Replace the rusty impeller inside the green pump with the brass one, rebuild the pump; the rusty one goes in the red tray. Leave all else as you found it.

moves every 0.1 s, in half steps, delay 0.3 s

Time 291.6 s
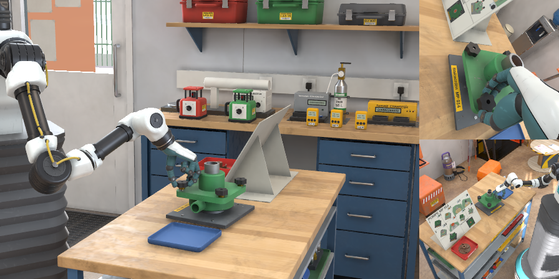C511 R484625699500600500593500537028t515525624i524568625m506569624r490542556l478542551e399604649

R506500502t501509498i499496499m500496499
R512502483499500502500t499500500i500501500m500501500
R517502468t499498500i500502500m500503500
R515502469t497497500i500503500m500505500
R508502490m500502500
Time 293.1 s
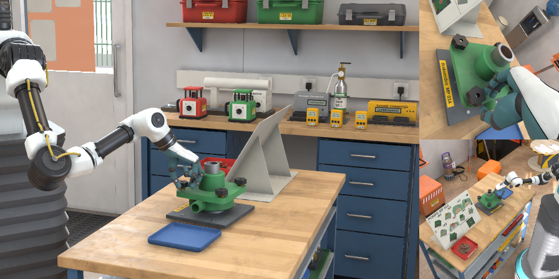C511 R486625693500600500594501533021t516532622i523567624m506568624r490540565l479539558e401598642

R466504569m501506501
R459506547t509504500m501509502
R471504499t504504500m501504501
R491504451t500503500m500500501
R514502433m500499500
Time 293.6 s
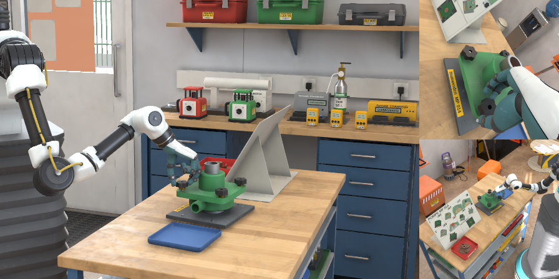C511 R483625703500600500594500533035t513519625i523570626m506568625r490540566l479539559e398610662

R535504440m498492499
R542506470i499493499m499489497
R534502518i499491499m500497499
R515498560i500497500
R490500579
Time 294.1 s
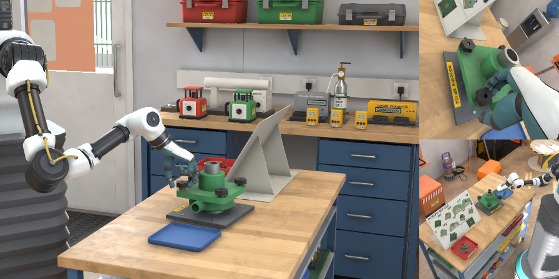C511 R483625694500600500594500534036t515524625i525577626m506572626r490540566l479539559e399599642

R471502573500500500500i500501500m501504501
R462504550t507506499m501508502
R468506506m501505501
R485504457t501501500m500501500
R507502435
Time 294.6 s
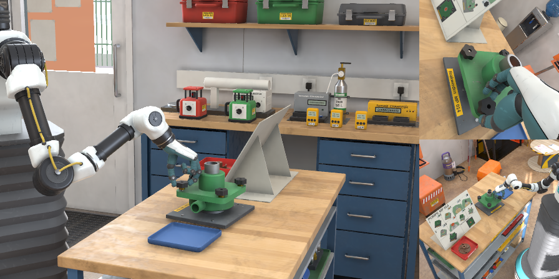C511 R484625702500600500595500533033t512520625i524569626m506567625r490540566l479539559e398610662

R531504439m499493498
R543506462t499500500m499488497
R536502506i498490499m500495499
R521498549i499496499m500499500
R495500576i500499500m500501501
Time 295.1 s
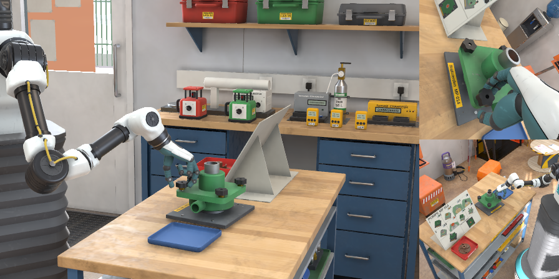C511 R483625695500600500594500534037t516524625i525578626m506573626r490540566l479539559e399600643

R474502576i500501500
R462504557t507505500m501508502
R464506517t507507499m501506501
R482504466t502502500m500502500
R503504436t499500500m500499500
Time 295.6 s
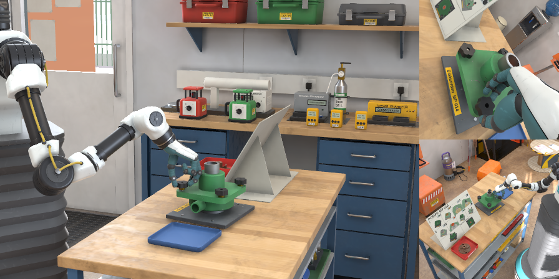C511 R484625701500600500595500532034t510519625i524569625m505567625r490540566l479539559e398609660

R528502436m499495499
R543504453m498487498
R539504498i498489499m500493498
R525500544m500499499
R500500576i500499500m500501500
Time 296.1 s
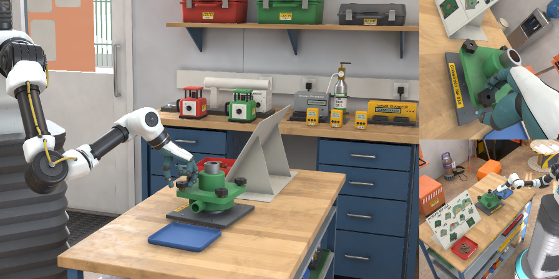C511 R482625696500600500594500534037t515524625i525579626m506574627r490540566l479539559e398601644

R478500577t501500500i500501500
R464504562t506504500m501507502
R463506528t507507499m502507501
R477504475t502502499m501503500
R498504438m501500500
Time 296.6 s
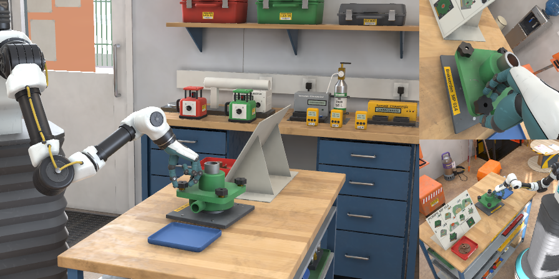C511 R484625701500600500595500532034t510518625i523569625m505565625r490540566l479539559e399609660

R524502434t499499500
R541504448m498488498
R540504488i498490499m498491498
R528500535i499493499m499498499
R506500570i500499500m500501500
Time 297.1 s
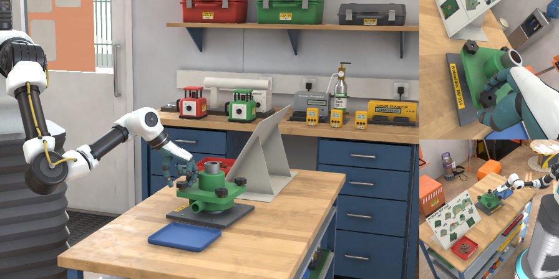C511 R482625696500600500594500534038t516524624i525578626m507576627r490540566l479539559e398602645

R484502579
R465504566t505503500m501506501
R462506538t507507500i500501500m502508502
R475506487t503503500
R493504445t500501500m501500500
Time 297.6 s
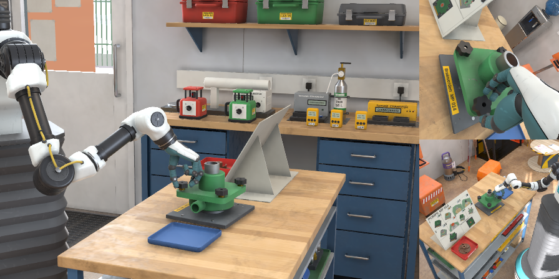C511 R485625700500600500595500532033t510518624i523569625m504564624r490540566l479539559e399608658

R519502432
R538504443t499499500m498490498
R542504476i498492499m498489498
R531500526i499492499m500497499
R510498565i500498500m500501500
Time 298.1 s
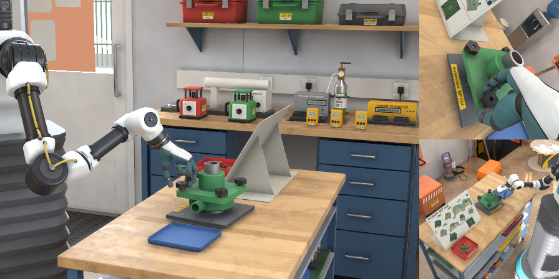C511 R482626697500600500594500534038t516524624i525577626m508578627r490540566l479539559e397603646

R487500580
R467502571i500501500
R460506548t506506500m503509502
R472506497
R490504450t501501500m500501500
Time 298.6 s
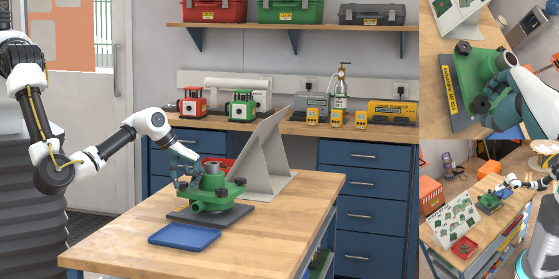C511 R485625699500600499595500531032t510519625i524569625m504563624r490540566l479539559e399607657

R512502432m500499500
R535504440m498492498
R543504468t499500500m498488497
R535502516i498491499m499496499
R516500558i500497500m500499500
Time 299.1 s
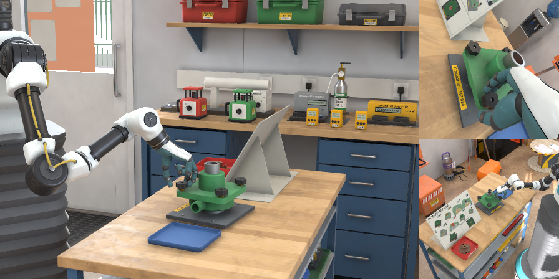C511 R481626698500600500594500534039t516524624i525576626m508580627r490540566l479539559e397604647

R492500580i500499500m500501501
R470502574t503501500i500501500m501504501
R461504552t507505500i500501500m502509502
R468508508t505505499
R487504458t501501500m501501500
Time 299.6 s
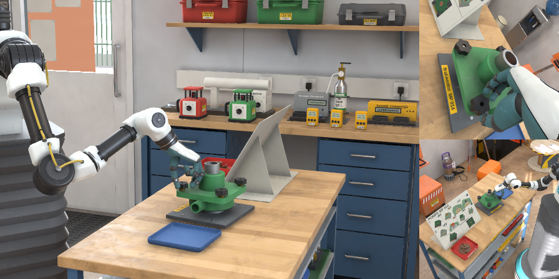C511 R486625698500600499595500532031t509519625i524569625m504563624r490540566l479539559e400607656

R507502435
R528502444m499494499
R537504466m498488497
R527504488i498490499
Ri499494499m500499500
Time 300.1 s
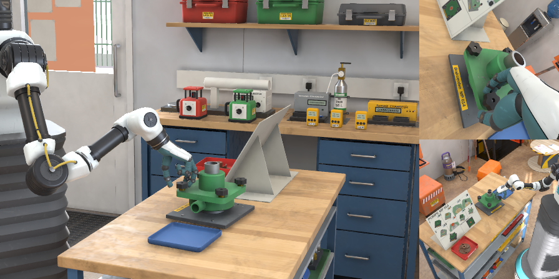C511 R481626698500600500594500534038t516524624i525574626m508580627r490540566l479539559e396604649

Ri500499500
Rm500501501
hold
R509502518i500501500
R514502539
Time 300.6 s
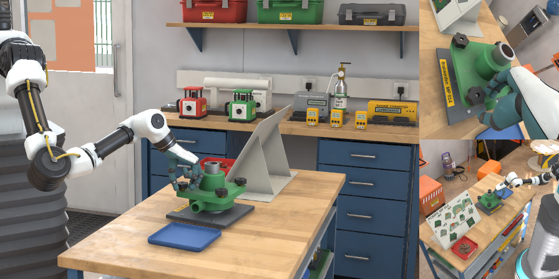C511 R485626693499600499594501533030t516523625i523568625m506569625r490540566l479539559e400599642

R505500561
R485500575
R468504569t504504500m501506501
R462506544t506507499m502508501
R473506491t502503499m502505500
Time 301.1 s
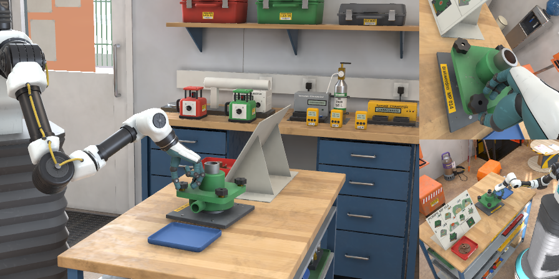C511 R487626697500600499595500532032t511520625i524570625m504565625r490540566l479539559e400605653

R492502444m501500500
R517500432t499499500
R538504443m498491498
R542504476i498492499m498488497
R531502526i499492499m499497499
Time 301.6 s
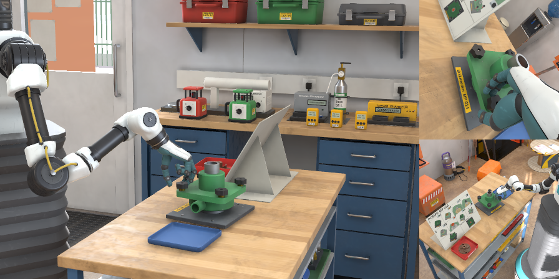C511 R480626701500600500594500533034t516525624i524570625m508578627r490540566l479539559e395607654

R510500565i500498499
R487500580i501500500m500502501
R467502571i500501500
R461506546t506506500m503509502
R472506497
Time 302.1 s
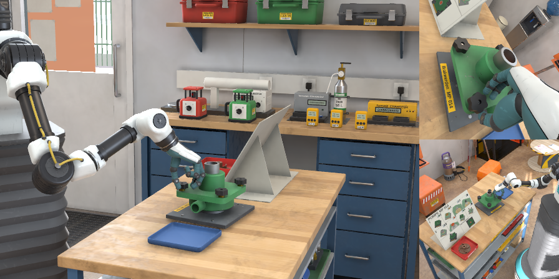C511 R487626696500600499595501532030t511521624i524569625m504565624r490540566l479539559e401605652

R492504449t501501500m501501500
R515502431m500499500
R535504440m498492498
R541504472m498489497
R533502520i498491499m499497499
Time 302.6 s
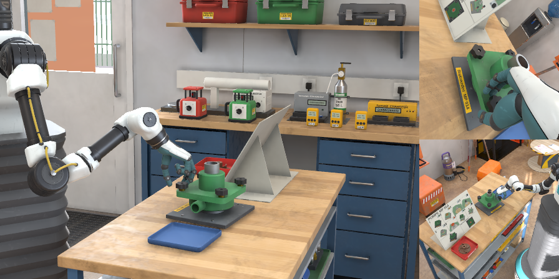C511 R480626701500600500594500533034t516525624i524570625m508577627r490540566l479539559e395608655

R515498562i499497500
R489500581i500500501m500501501
R469502574i500501500m501505501
R460504550t506506500m502509502
R470506502m502505501
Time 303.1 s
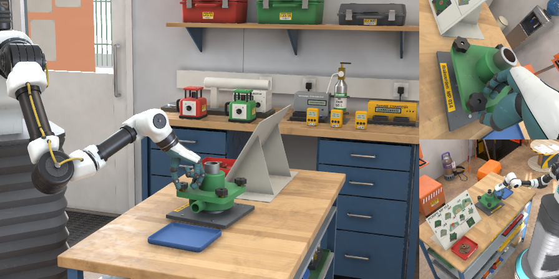C511 R487626696500600499595501532030t512522624i523569625m505565624r490540566l479539559e401605652

R489504452t500501500m501501500
R512502434m500499500
R533502448m498493498
R536504468m498487497
R525502489i498490499m500495499
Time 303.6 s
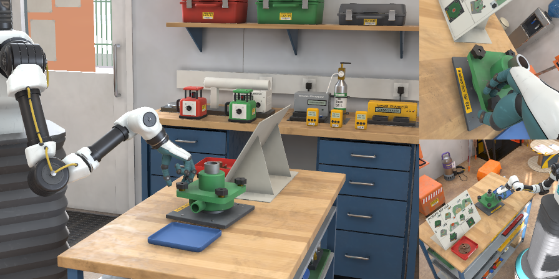C511 R480626702500600500594500533034t516524625i523569625m508577627r490540566l479539559e395608655

R511500504m500499500
Ri500499500m500501501
R504502508i500501500
Rm500501500
R504488508
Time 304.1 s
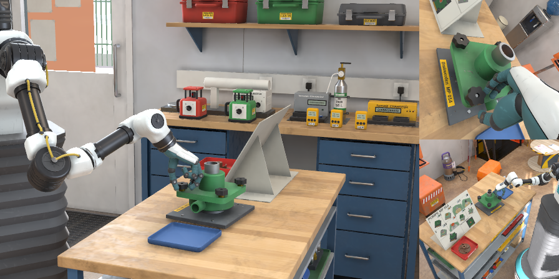C511 R485626693499600500594501533029t515524624i523568625m506568625r490540566l479539559e400599642

R504466508t500497500i500504500m500504500
R515438507t500490500i500510500m500510500
R526420505
R544412502500500500500
R556416498
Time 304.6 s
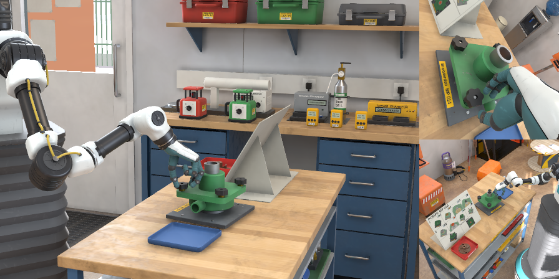C511 R486623693499600499594501533031t515524624i523570625m506570625r490540566l479539559e402597641

R563418496
R561426495
R551438498
R535458501
R521478505
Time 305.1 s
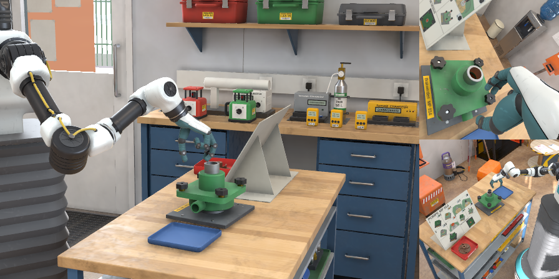C511 R495602690499600500594501533050t515514624i523579625m506579625r490540566l479539559e417584636

hold
hold
hold
hold
hold
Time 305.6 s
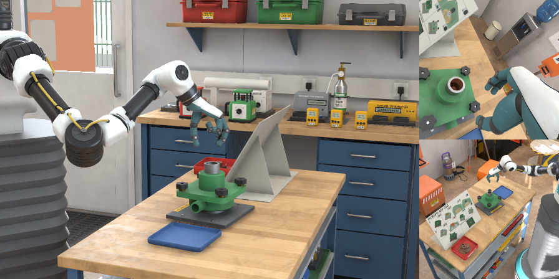C511 R503592688500600500594501533050t515514624i523579625m506579625r490540566l479539559e424581640

hold
hold
hold
hold
hold
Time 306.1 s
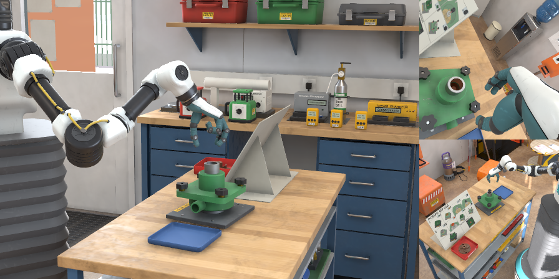C511 R503592688500600500594500533050t515514624i523579625m506579625r490540566l479539559e424581640

hold
hold
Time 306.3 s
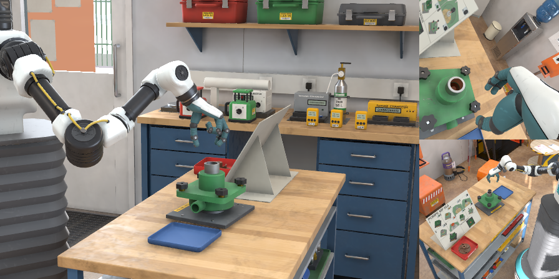C511 R503592688500600500594500533050t515514624i523579625m506579625r490540566l479539559e424581640

hold
hold
hold
hold
hold
hold
hold
hold
hold
hold
hold
hold
hold
hold
hold
hold
hold
hold
hold
hold
hold
hold
hold
hold
hold
hold
hold
hold
hold
hold
hold
hold
hold
hold
hold
hold
hold
hold
hold
hold
hold
hold
hold
hold
hold
hold
hold
hold
hold
hold
hold
hold
hold
hold
hold
hold
hold
hold
hold
hold
R505500510
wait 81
done
